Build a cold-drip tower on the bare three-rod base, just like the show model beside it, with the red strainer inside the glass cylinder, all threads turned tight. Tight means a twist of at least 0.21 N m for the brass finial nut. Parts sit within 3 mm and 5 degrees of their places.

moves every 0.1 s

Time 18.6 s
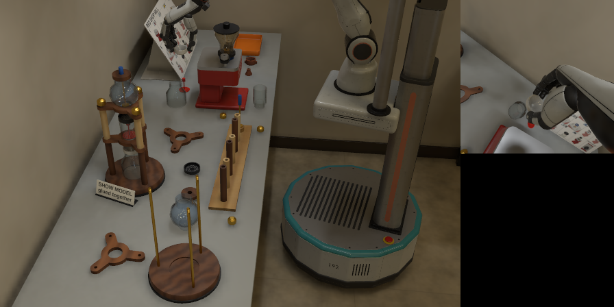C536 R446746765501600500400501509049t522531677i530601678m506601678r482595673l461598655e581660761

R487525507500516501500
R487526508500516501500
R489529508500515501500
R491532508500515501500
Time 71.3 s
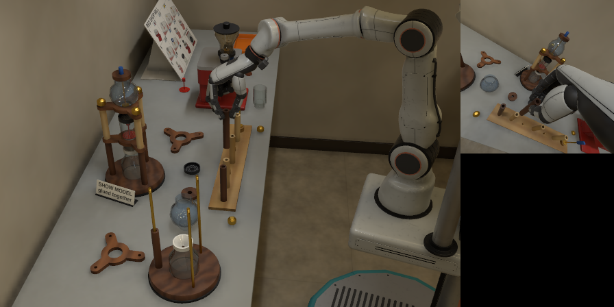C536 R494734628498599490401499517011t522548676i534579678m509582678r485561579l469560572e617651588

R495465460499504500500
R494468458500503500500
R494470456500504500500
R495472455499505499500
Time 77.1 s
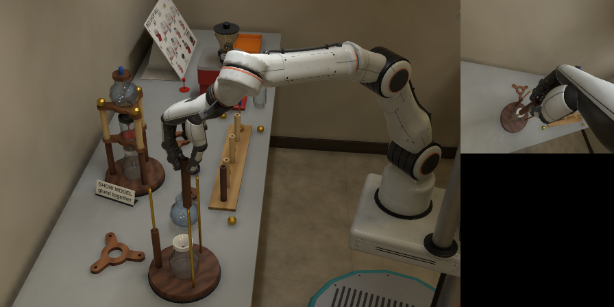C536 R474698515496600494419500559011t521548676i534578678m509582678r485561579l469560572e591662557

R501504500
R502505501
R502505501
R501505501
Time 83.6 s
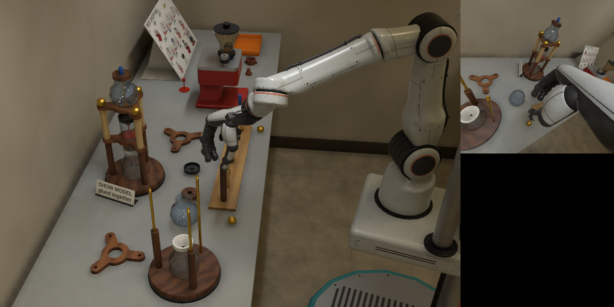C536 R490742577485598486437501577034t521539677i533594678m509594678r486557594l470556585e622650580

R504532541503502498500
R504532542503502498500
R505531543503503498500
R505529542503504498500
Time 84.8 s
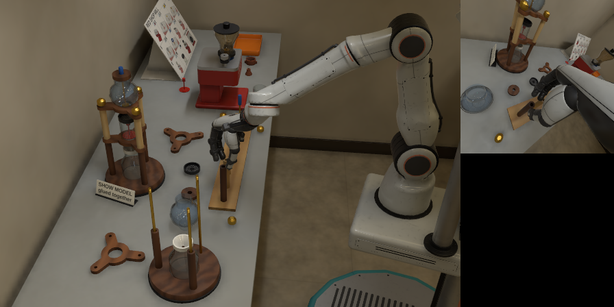C536 R493767611490599494444500583034t521539677i533594678m509594678r486557594l470556585e610652583

hold
hold
hold
R501500500
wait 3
R500508500500500499500
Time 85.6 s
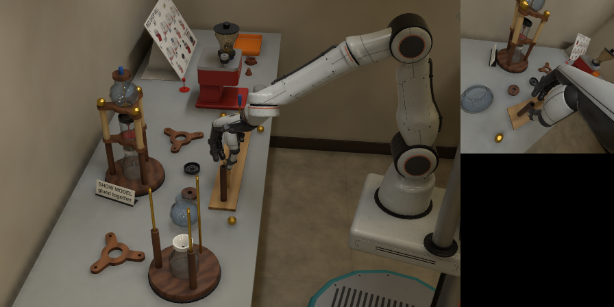C536 R493768611490599494444500583034t521539677i533594678m509594678r486557594l470556585e610652583

R499516501
R499519501
R500516500
R501510500
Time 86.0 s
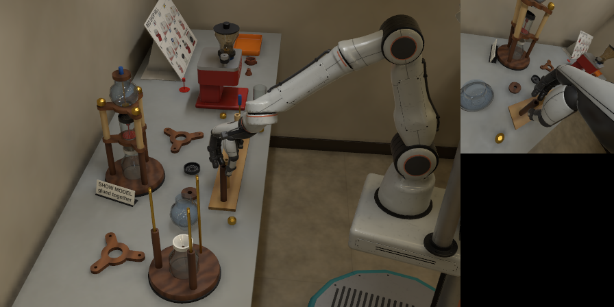C536 R492775611491599494444500583034t521539677i533594678m509594678r486557594l470556585e605653583

hold
hold
Rt500503500i500497500m500498500
Rt500506500i500495500m500496500
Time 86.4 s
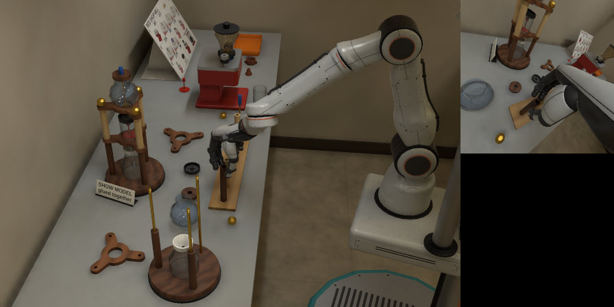C536 R492776611491599494444500583031t521540677i533592678m509593678r486557594l470556585e605654583

Ri500495500m500496500
Rt500505500i500495500m500496500
Rt500504500i500495500m500496500
Rt500504500i500495500m500496500
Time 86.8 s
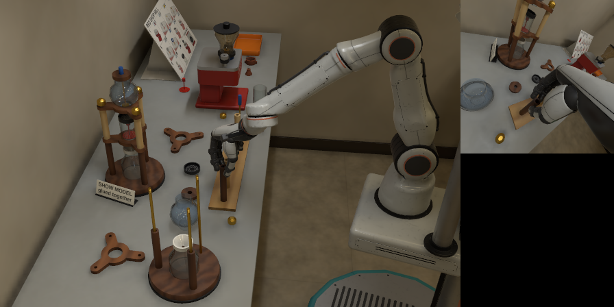C536 R492776611491599494444500583018t521547677i534585678m508587678r486557594l470556585e605654583

Rt500505500i500494500m500495500
Rt500505500i500494500m500495500
Rt500500499i500499500m500495500
Rt501505498i499497499m500499499l500500499
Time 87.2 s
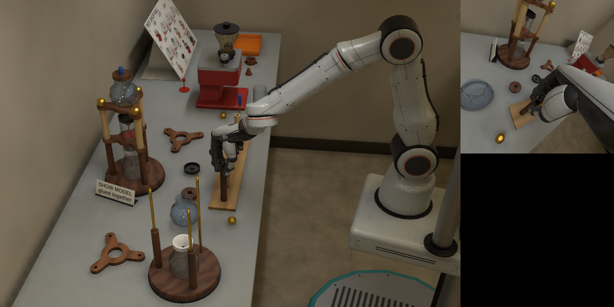C536 R492776611491599494444500583014t521547677i534582679m509583678r486557594l470556585e605654583

Rt501511497i499495498m500498498r500501497l500500497
Rt501513497m500498498r500500496l501500496
Rm500496498r500500496l501501496
Rt502510497i499494497r500500496l501501496
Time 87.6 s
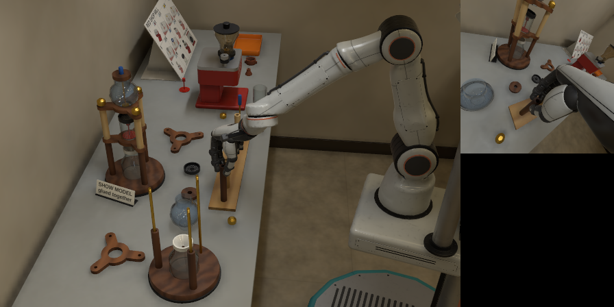C536 R492776611491599494444500583011t521551676i534582678m509584677r486557589l470556580e605654583

Ri498493497r500500496l501501496
Rt502510497r500501496
Rm500495498r500501496l500501497
Rt503511497r500501496l500501497
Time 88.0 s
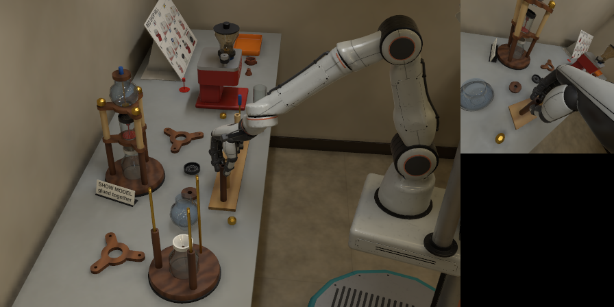C536 R492776611491599494444500583011t521551676i534582678m509583677r486558584l470558576e605654583

Rr500501496l500501497
R501498500l500501497
R501490500r499502498
R501481500
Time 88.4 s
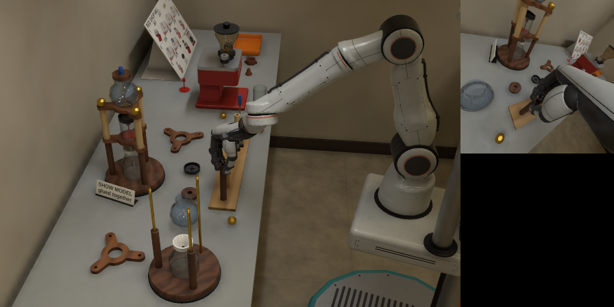C536 R492773611491599494444500583011t521550676i534582678m509583677r486559581l469559573e606653583

R501476497t502512497i499492498r499502499l500501499
R501474493500499500500r500502499
R500468484500498500500t503513496m500495498
R499462477500498500500i498492497m500494498
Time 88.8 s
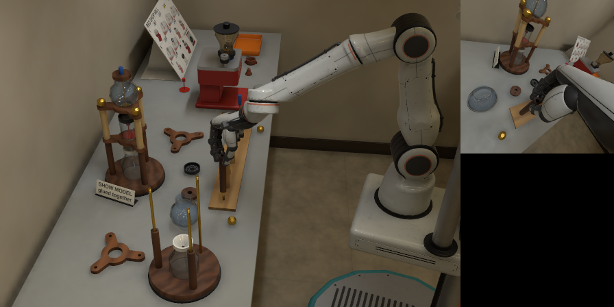C536 R492761606491599494443499582010t521551676i534582678m509583677r486561580l469560572e612652582

R499458473500498500500t503514496i498491497
R498457473499498499500
R497456474499498499500
R496454475500498499500
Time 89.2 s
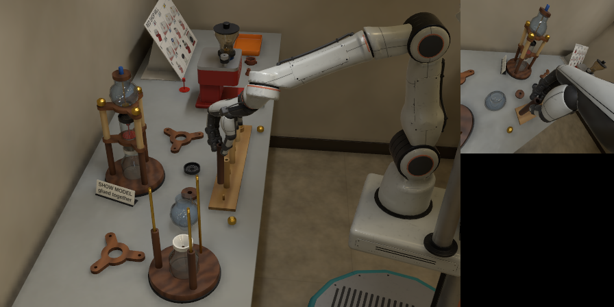C536 R491742594491599494441499581010t521551676i535582678m509583677r486561580l469560572e619651581

R496453476500498498500
R495453477500498498500
R493454476500497498500
R493455476
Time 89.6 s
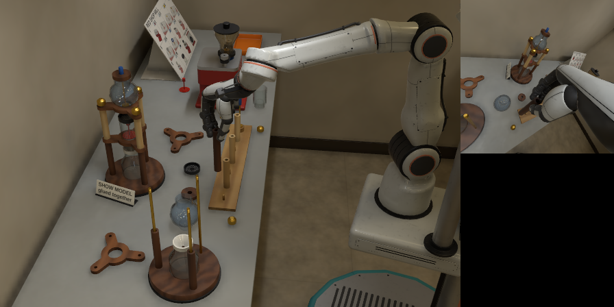C536 R489722584493600495439500579010t521551676i535582678m509583677r486561580l469560572e620651580

R491456475500497499500
R490457473500497499500
R488461468500497499500
R487466464499497500500
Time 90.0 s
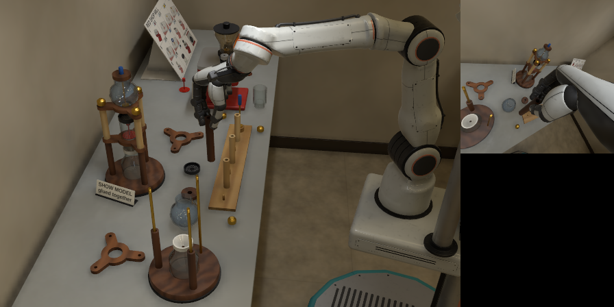C536 R485705571494600495436500577010t521551676i535582678m509583677r486561580l469560572e614651578

R486472460499496500500
R487478458498496501500
R489485459498496501500
R491491463498497502500
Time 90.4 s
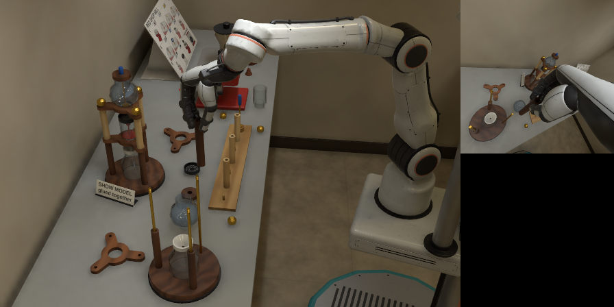C536 R480696553493600494432500573010t521551676i535582678m509583677r486561580l469560572e606654573

R494499475498498502500
R498504488498498501500
R500504497t504514496i497491497
hold
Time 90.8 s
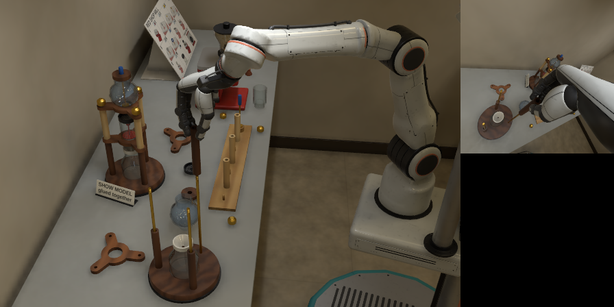C536 R478697548492599492430500572010t521551676i534582678m509583677r486561580l469560572e603655571

hold
hold
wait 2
R501499502
hold
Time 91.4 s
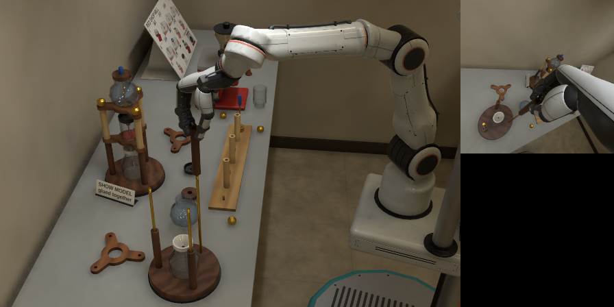C536 R478697548492599492430501572010t522551676i534582678m509583677r486561580l469560572e604655571

hold
hold
R502500500501500500500
R502502499503500500500
R502504498504500500500
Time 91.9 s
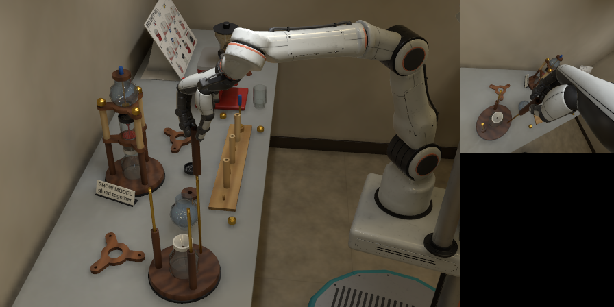C536 R478698548492599494430499572010t522551676i534582678m509583677r486561580l469560572e603655570

R501505499
R501505500
R501505501
R502505501
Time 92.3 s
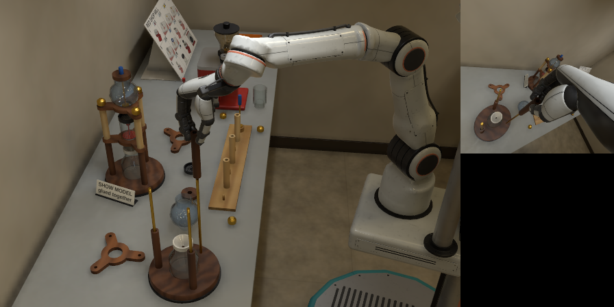C536 R478701547492600496430498572010t522551676i534582678m509583677r486561580l469560572e603655570

R502503501
hold
hold
R501510500
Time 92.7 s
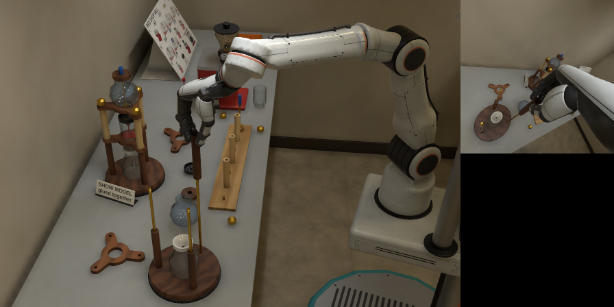C536 R478702547492600496430498572010t522551676i534582678m509583677r486561580l469560572e604655570

R501522500
R501536501
R501544501499500501500
R501550502498500503500
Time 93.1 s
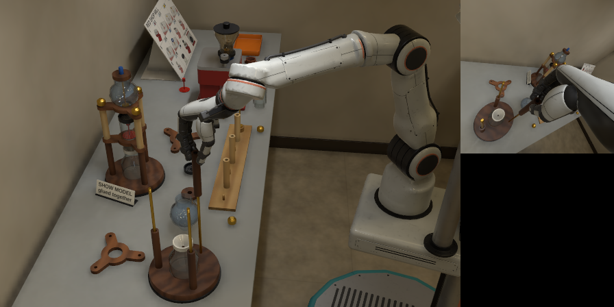C536 R478719547492600495430498572010t522551676i534582678m509583677r486561580l469560572e604654571

R502551502496500505500
R503550503493501507500
R504551503492501509500
R503551503492500510500
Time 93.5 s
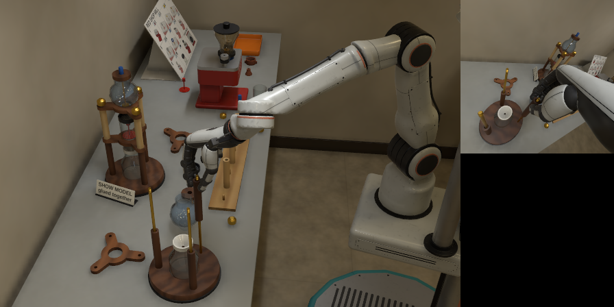C536 R478742547482597486431497572011t522550677i534582678m509583677r486561580l469560572e608653572

R503551503492500509500
R503550502493500507500
R502549501494500506500
R502541501
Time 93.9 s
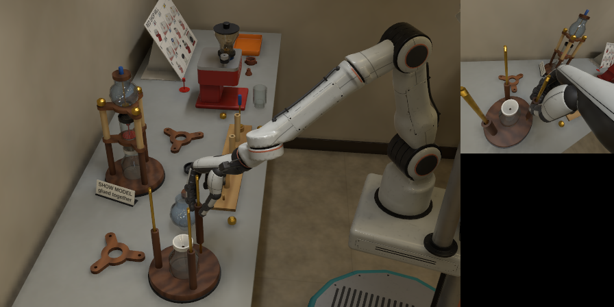C536 R478763548473594477431498572011t522550677i534582679m509583677r486561580l469560572e606654573

R502532501
R501523501
R501515501
R501507501
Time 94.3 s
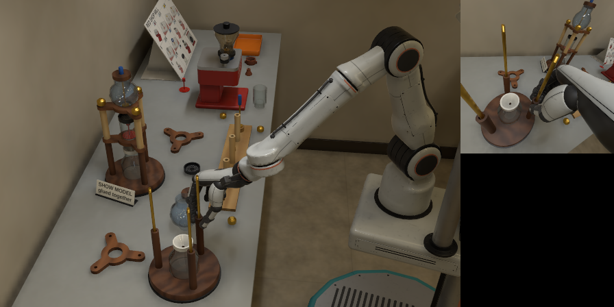C536 R478773548473593477431497572011t522550677i534582679m509583677r486561580l469560572e601655571

hold
Rt501512497i499491497m500496499
Rt501513496m500495498
Rt501511497i498493498m500496499
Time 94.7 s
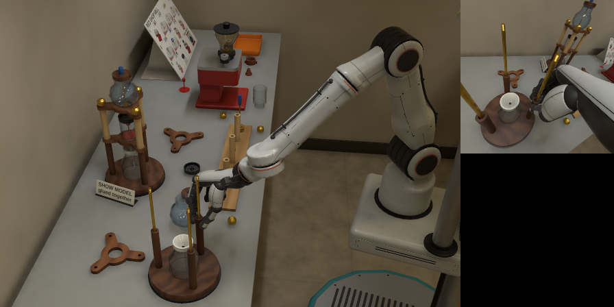C536 R478773548473593477431497572011t522550677i535582678m509583677r486561580l469560572e600656571

Rt501504499i499498499m500499499
R501499501t500499500i499501500m500501500
Rt500499500i500501500m500501500
R500498501t500498500i500501500m500502500
Rt500498500i500502500m500503500
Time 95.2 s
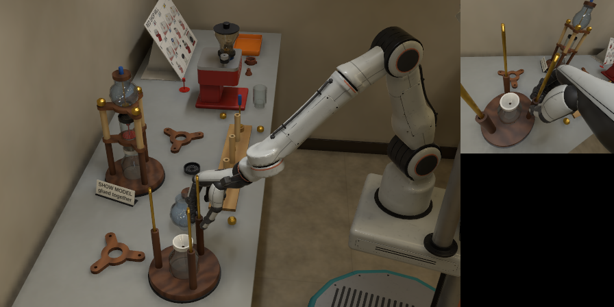C536 R478772548473593477431497572016t522548677i534584679m509585677r486561580l469560572e600656571

Rt500495499i499507499m500506500r500499502l500499502
Rt500492500i500509500m500509501r500500505l501496504
Ri500507500m500506501r500499506l501497507
Ri500503500r500499504l501499504
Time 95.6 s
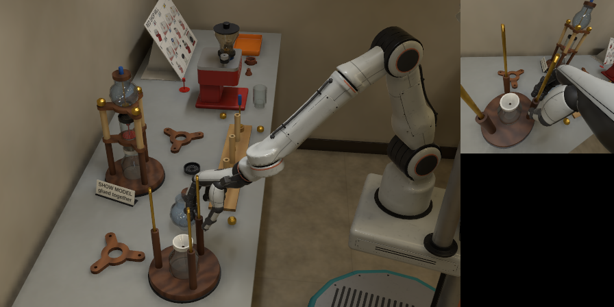C536 R477772548472593477431497572032t522540677i534593679m509593678r486560585l469556578e600656571

Rr500496506l501499507
R502498501r500497505l501499506
R504494502r500498505
R507488505r500500503
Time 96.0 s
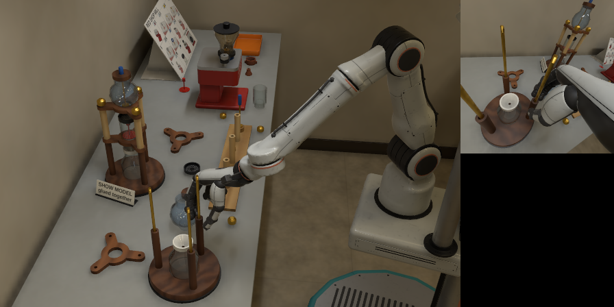C536 R478771548472593477431497572033t522539677i534593678m509594678r486557592l470555584e601655571

R509482508r500500503
R511479509
R510482507
R507487505
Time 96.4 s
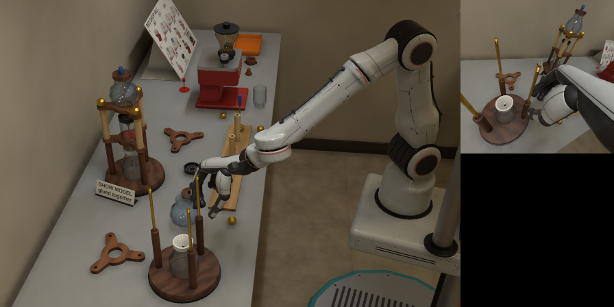C536 R482764551472593477431497572033t522539677i534593678m509594678r486557594l470555584e609653574

R504493503
hold
hold
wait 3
Rt499495501i499508502m499495497
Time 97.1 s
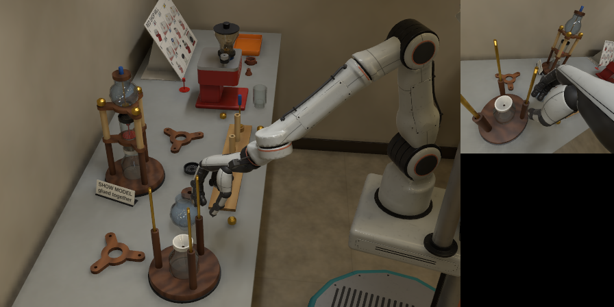C536 R483762552473593477431497572033t522539677i534593678m509594678r486557594l470555584e610652575

Rt499478503i497526504m498478480
Rt499459501i494538501m499468452
Rt501456497i491540496m501476444
Rt501469496i492528495m502492459
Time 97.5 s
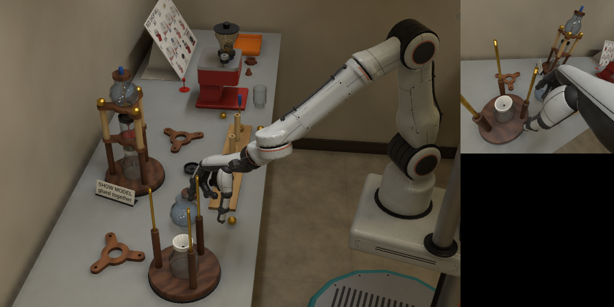C536 R483762552473593477431497572076t521500679i527634680m508560629r486557594l470555584e610652575

Rt501484497i495514496m501499481
Rm500500493
Rm500502494
hold
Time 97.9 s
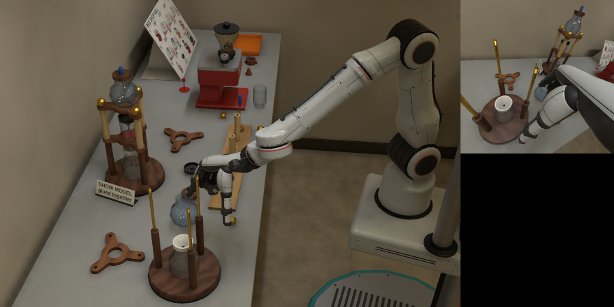C536 R483762552473593477431497572097t522484675i522643678m509561608r486557594l470555584e610652575

hold
hold
hold
hold
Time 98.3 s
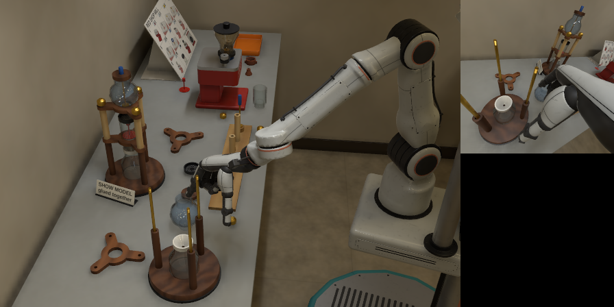C536 R483762552473593477431497572097t522485675i522643678m509562606r486557594l470555584e610652575

hold
hold
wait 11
R498497510501500499500t499506502i499501500
R496495521502499498500t499512502i499495500
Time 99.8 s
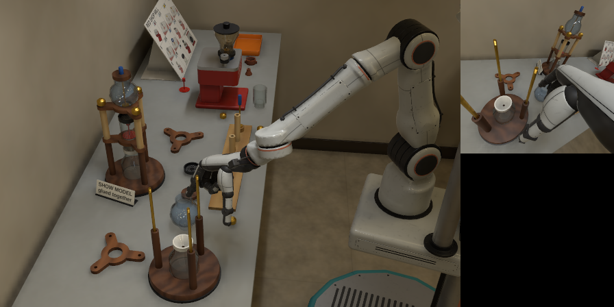C536 R482762553473594478431497572096t521485675i522643678m509562606r486557594l470555584e610652575

R493494534503498496500t500516501i500490500
R492493543504498495500i500488500
R491493549505498495500t500509500i500489500
R490492551505498496500t500501500i500499500
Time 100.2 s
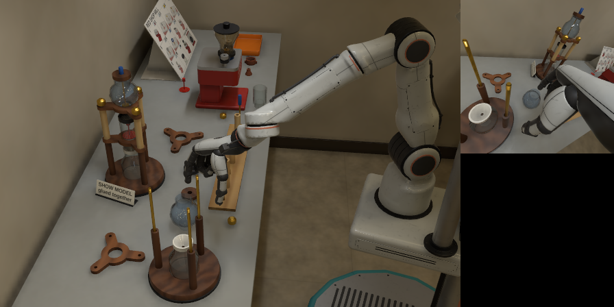C536 R479760568479596481429498570074t522501677i522631678m509562606r486557594l470555584e609653578

R490493550504497497500t500507500i500495500m500500498r500501498l500500499
R490494551504497497500t500503500i500497500m500499500r500501500l500500501
R490496551504497497500t500503500m500500501
R490497551504497497500t500503500i500497500m500500501r499500500l501500500
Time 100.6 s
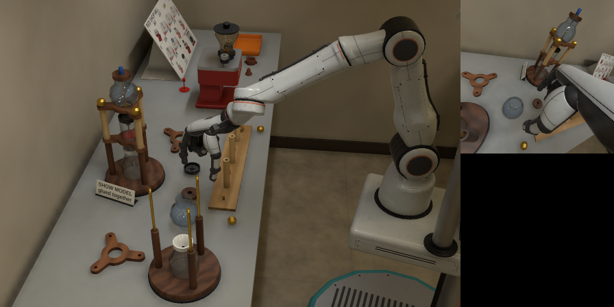C536 R474758592487598486425499566065t521507677i522625678m509562605r486558594l470555585e604654582

R490498551504497498500t500509500i500491500m500500496r500500496l501501497
R490500551503497499500t500501500i500499500m500500499r500499500l501500500
R490502551503496499500i500503500m500500501l500500501
R489503551503496499500r500500502
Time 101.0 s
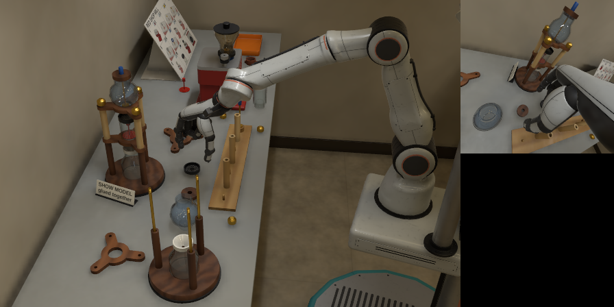C536 R469759614491599490421500561061t521510677i522622678m509562604r486557593l470556584e597656587

R489505551503496499500
R490508551503495499500
R491510550502495500500
R491512549502495500500
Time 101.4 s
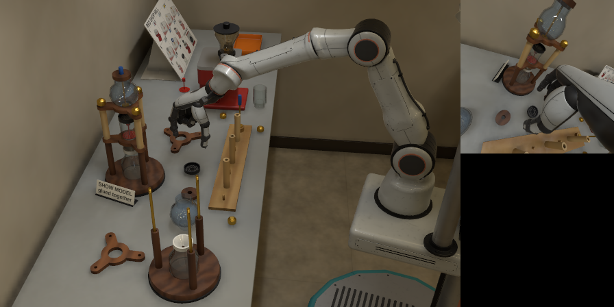C536 R464762636495600492416500555063t521509677i522624678m509562605r486557594l470556584e588661596

R490514548502495500500
R490516548502495500500
R490518548502495500500
R490520547502495501500
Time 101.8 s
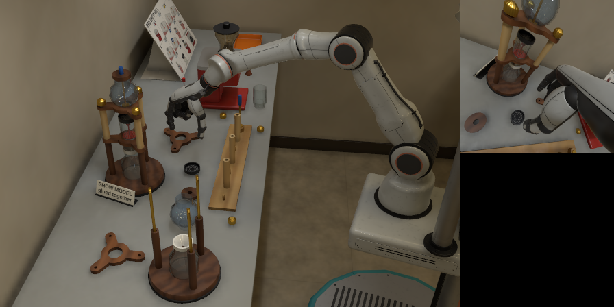C536 R459769657497600494412501548063t521509677i522624678m509562605r486557594l470556585e579670607

R490523545502495501500
R491524544502495500500
R491526543502495500500
R490528542502495501500
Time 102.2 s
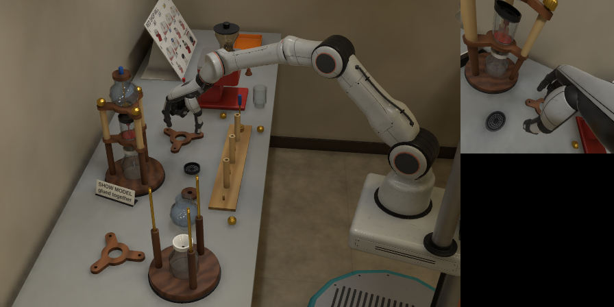C536 R454779677499600495408501540063t521509677i522624678m509562605r486557594l470556584e570684619

R490530540502495501500
R491530538502495501500
R492531536502495501500
R492530532503495501500
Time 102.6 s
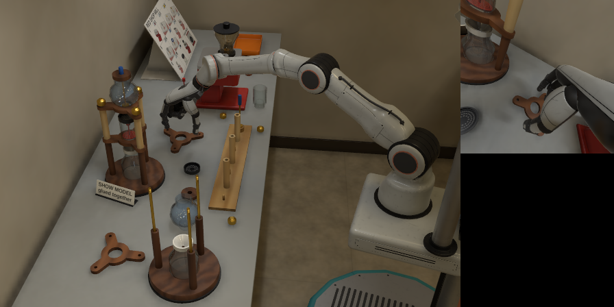C536 R450793695500600497405501532063t521509677i522624678m509562605r486557594l470556585e564705631

R494526522502496501500
R496518513502498501500
R498509505
hold
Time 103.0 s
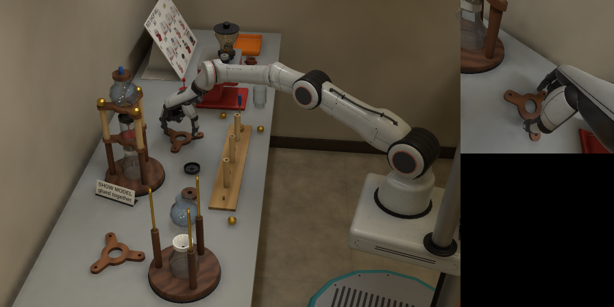C536 R448801702500600499404500528063t521509677i522624678m509562605r486557594l470556585e561719635

hold
hold
R501499499500499500500
hold
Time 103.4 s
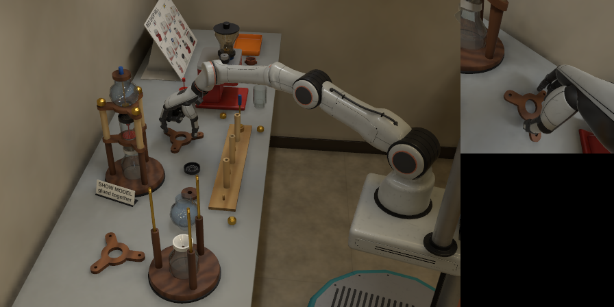C536 R447801702499600500404499528063t521509677i522624678m509562605r486557594l470556585e561719635

R501500499
R500502498
R500504497500500501500
R500505498
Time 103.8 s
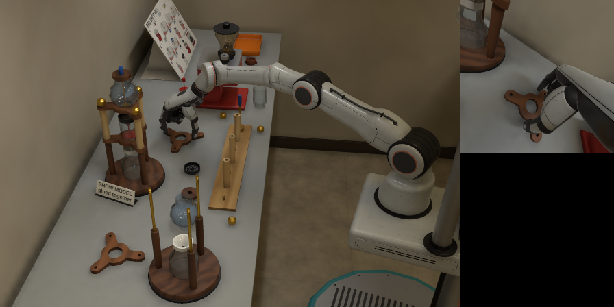C536 R447802701499600500404499527063t521509677i522624678m509562605r486557594l470556585e561719635

R501504499
R501504499
R501505499
R501505499
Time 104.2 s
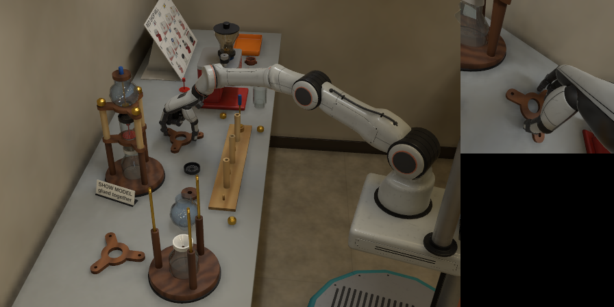C536 R447805701499600500404499527063t521509677i522624678m509562605r486557594l470556585e561719635

R500505499
R501504499
R501505499
R501499499
